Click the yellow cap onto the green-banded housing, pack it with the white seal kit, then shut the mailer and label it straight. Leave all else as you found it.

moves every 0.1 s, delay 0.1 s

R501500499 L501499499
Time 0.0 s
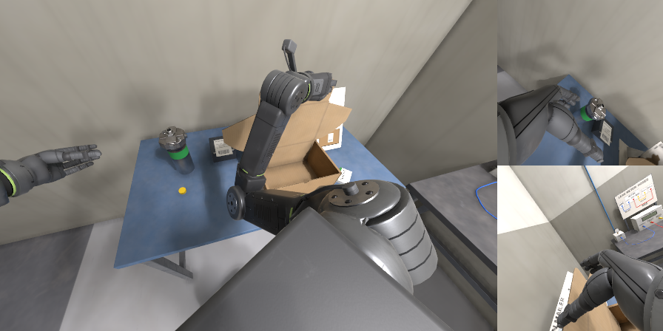C550 R544551371506529596600500494081t513490603i518589604m503590605r489590602l476588586e499607305 L408572320571531563570459442080t513510603i518411604m503411605r489410602l476412586e388587213 E460550

E510499
E535497
E568495
E595492
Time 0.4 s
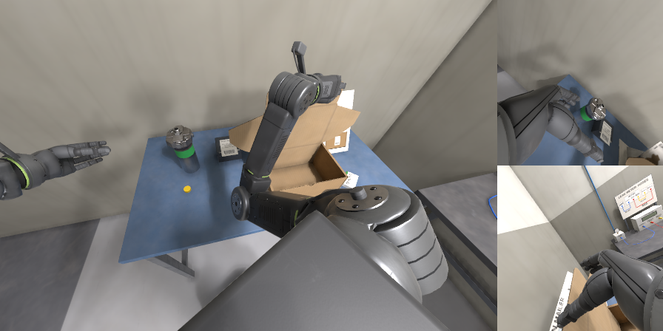C550 R554551368513529595599500487081t513490603i518589604m503590605r489590602l476588586e504608305 L415572326575531558566459437080t513510603i518411604m503411605r489410602l476412586e387588221 E465550

E605492
R501499499 E594492
E565495
hold
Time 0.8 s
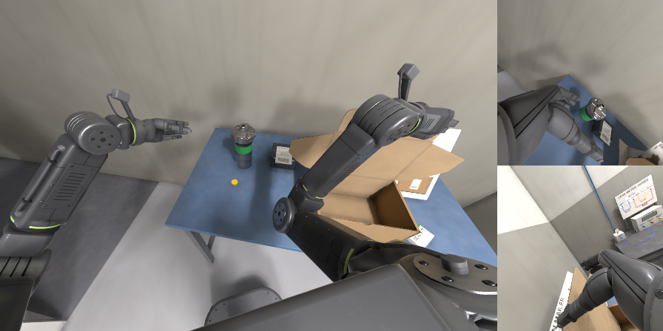C548 R604551334550529582585500448081t513490603i518589604m503590605r489590602l476588586e533608296 L460572352592531523535459416080t513510603i518411604m503411605r489410602l476412586e393588266 E488548

hold
hold
hold
hold
hold
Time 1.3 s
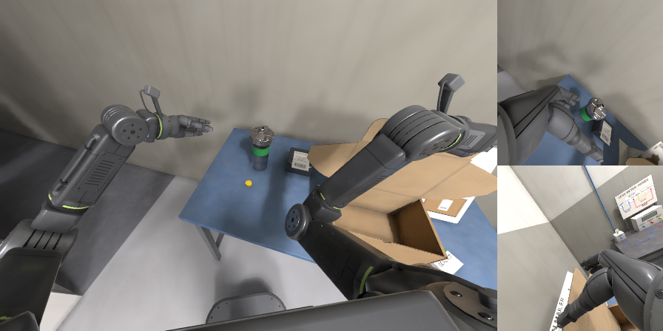C548 R612552325556529577581500441081t513490603i518589604m503590605r489590602l476588586e539608293 L470572355594531516528459413080t513510603i518411604m503411605r489410602l476412586e396588275 E493548

hold
Lm500503500
Li498500500m500520498r500513501l500504502
Li496500500m501543483r500537494l502524506
Li495500500m502548463r502553471l505549493
Lm501531462r502542456l506551470
Lm501512476r502521463l504531460
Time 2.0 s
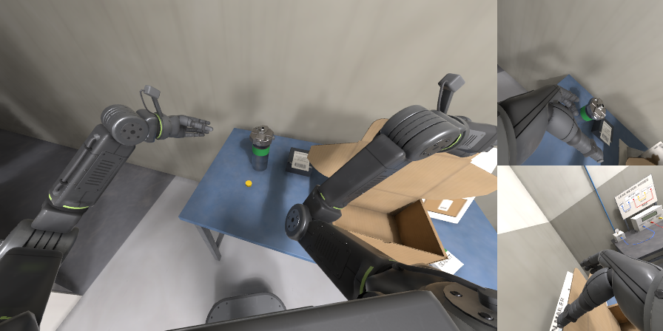C548 R612552325556529577581500441081t513490603i518589604m503590605r489590602l476588586e539608293 L470572355594531516528459413067t513510603i514411604m504451590r489446596l478436591e396588275 E493548

Lm500503492l501509469
Lm500501495l500500489
Lr500500498
Rm500497500 Lr500500498l500500499
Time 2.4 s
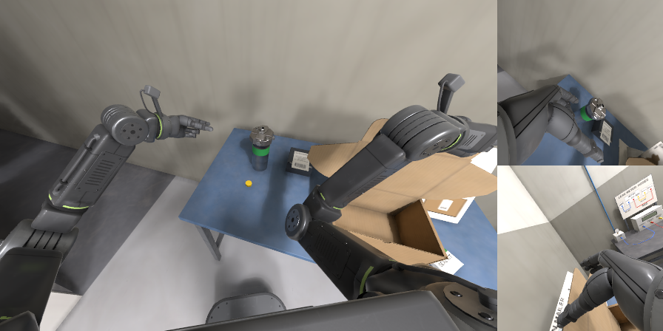C548 R612552325556529577581500441081t513490603i518589604m503590605r489590602l476588586e539608293 L470572355594531516528459413060t513511603i513413604m505463565r491467559l482468552e396588275 E493548

Ri498500500m500480498r500487501l500496502 Ll501500499
Ri496500500m501457483r500463494l502476506 Lr500500498
Ri495500500m502452463r502447471l505451493 Lr500500498l500499499
Rm501468462r502457456l506449470
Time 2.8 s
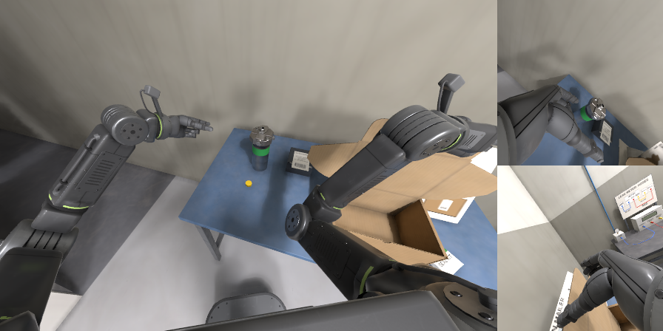C548 R612552325556529577581500441077t513490603i516589604m504569603r489576603l477581589e539608293 L470572355594531516528459413060t513511603i513413604m505463562r491467557l482468551e396588275 E493548

Rm501488476r502481462l504469460
Rm501497492r501496481l501491469
Rm500499495l500500489
R501499499t500501501i500498501r500499496l500501496 L501500499t500498501i500502501
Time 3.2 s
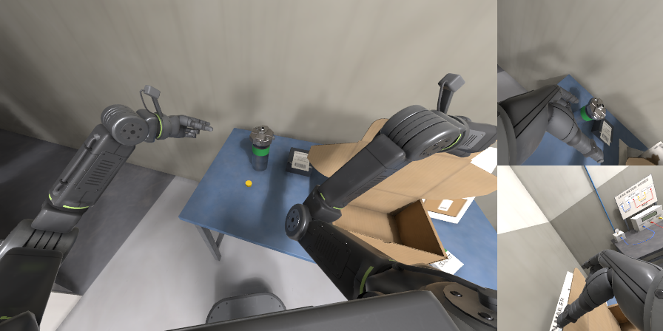C548 R612552325556529577581500441060t513489603i513587604m505537566r491534559l482532554e539608293 L470572355594531516528459413060t513511603i513413604m505463562r491467556l482467550e396588275 E493548

R504488496502502493500t500504501i500495501m500500497e514506497 L503509500501500503500t500493501i500507501
R508473491505505484500e529511493 L506522501502500506500t500489501i500512501
R508450486509509469500t500506501i500495500e542515488 L511540502503501510500t500488501i500512500
R504431482512510457500i500498500e558515484 L515554503504501514500i500510500
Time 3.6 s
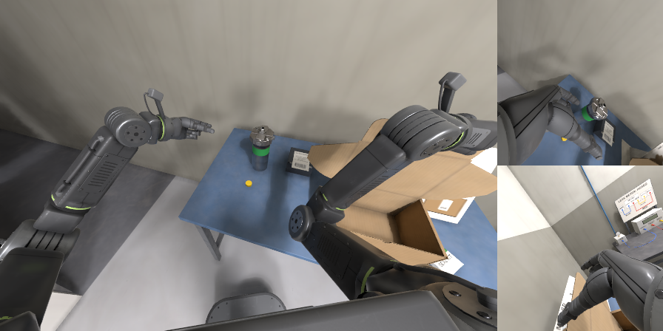C548 R613548324560523577579495439055t513492604i513583605m505536562r492533556l482533550e543610293 L471576355593534516529461413052t513506604i513420606m505463562r491467556l482467550e397589274 E493548

R489421484513508448500e573514477 L517564503505501517500i500509500
R474420487512504443500e577508474 L517567504505500518500t500496498i500505500
R455428495509500441500e571503471 L517568504505501518500t500493499i500504500
R441439501505496441500t500502500 L518568504505501518500t500499500i500503500
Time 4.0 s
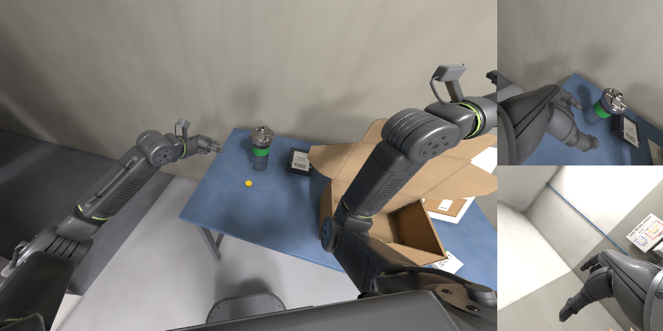C548 R611521319567475570560463429050t513496605i513581605m505536562r491533556l482533550e565614286 L476597357585549517534472410036t513496605i513432606m505463562r491467556l482467550e400595273 E493548

R427455509501491441500t500503501i500493501 L517569504505501518500t500488500i501515498m500500499r500499498l501500499
R419470514497488442500t500499500i500499500 L517569504506500518500t500498500i500501500m501500500r500500499l501500500
R415489520492486444500t500504501i500495501 L517569504506500518500t500497500m500500501
R415506523487485446500t500514500i501488500m500500498r500500498l501500498 L517568503506500518500t499501500m500500501r500500501e531520500
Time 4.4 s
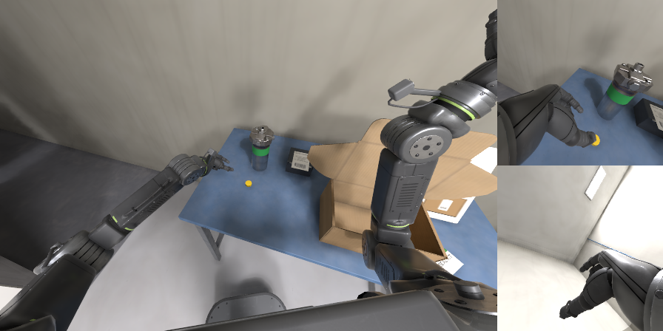C548 R586502321530438572528433431046t513498606i513577606m505536562r491533556l482533550e586611277 L481623359573566519537485408023t513487605i513441605m505463561r491466555l482467550e408603273 E493548

R419525526483484449500t501525499i502477499m500500497r500500497 L515559503504500515500e528516501
R424539526479484452500t501523499i502478499 L512547502504500512500t500499500e524513501
R432553525475485455500t500488498i499514499m500500502r500500501l500500501 L507529501502500508500i500499500
R441562523473486458500
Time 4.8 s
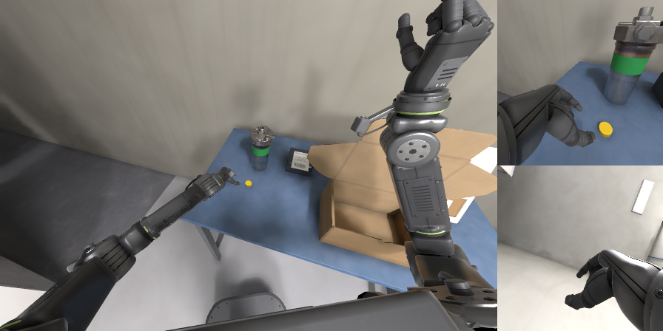C548 R556508331479450584492416447016t513519605i514558606m505536560r492533553l482533548e603603268 L486645360560577523538498408027t512489605i513434606m505463562r492466556l482467550e418610272 E493548

R452572519470488460500t499479499
R461579516468490462500l500500501
R473584512467493464500e530448486
R484587508466496465500i500501500e522454491
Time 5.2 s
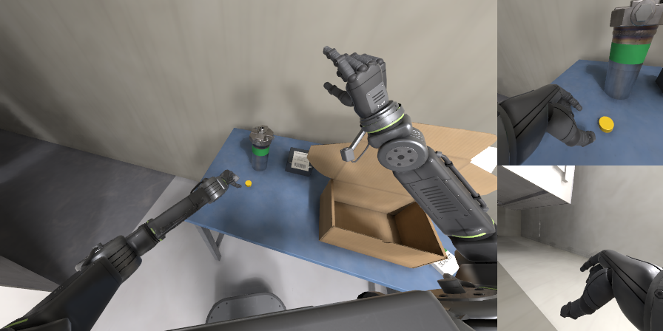C548 R537534339452497588455415473046t513499605i513580605m505536563r492533555l482533550e616588262 L487648360557579523538500408027t513488605i513434606m505463562r492466556l482467550e420611273 E493548

R496589503465499467500e517461491
R505589498465501468500e511469495
R516587492465504469500
R525584487465506469500
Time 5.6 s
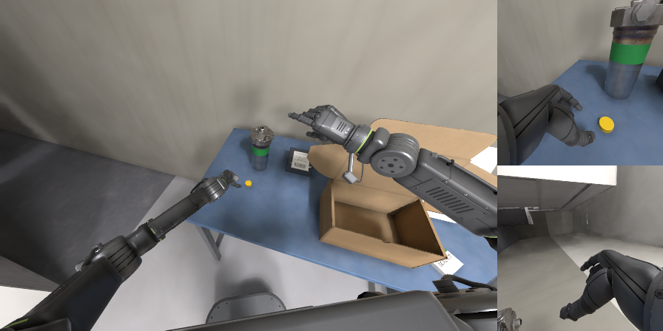C548 R534567341459550576425434504048t513498604i513581605m505536563r492533555l482533550e623575258 L487648361557579523538500408027t513488605i513434606m505463562r492466556l482467550e420611273 E493548

R535579482466509469500
R542574479467512469500
R542560479473512472500
R537544481479511477500
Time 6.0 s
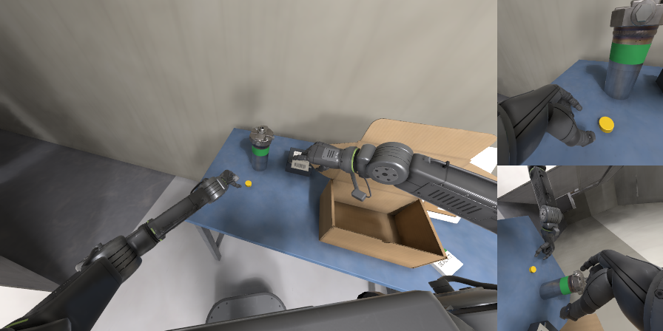C548 R546598336491587549409473532048t513498604i513581605m505536563r492533555l482533550e625564257 L487648361557579523538500408027t513488605i513434606m505463562r492466556l482467550e420611273 E493548

R525525486488507485500
R512511492494503493500
hold
hold
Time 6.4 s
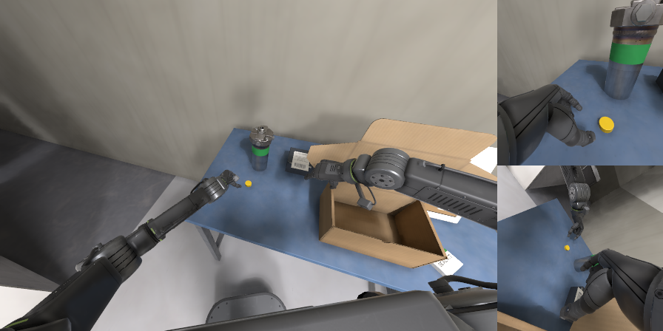C548 R557611330514594531410499544048t513498604i513581605m505536563r492533555l482533550e626560257 L487648361557579523538500408027t513488605i513434606m505463562r492466556l482467550e420611273 E493548

hold
hold
hold
R499499497 L499499498
hold
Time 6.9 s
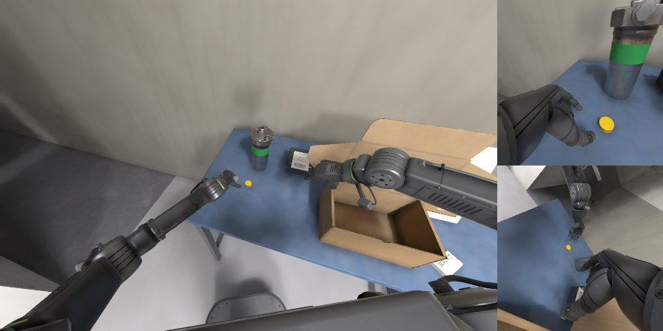C548 R557611330514594531410500543048t513498604i513581605m505536563r492533555l482533550e626560257 L487648361557579523538500408027t513488605i513434606m505463562r492466556l482467550e420611273 E493548

R499498497
hold
R499499498
hold
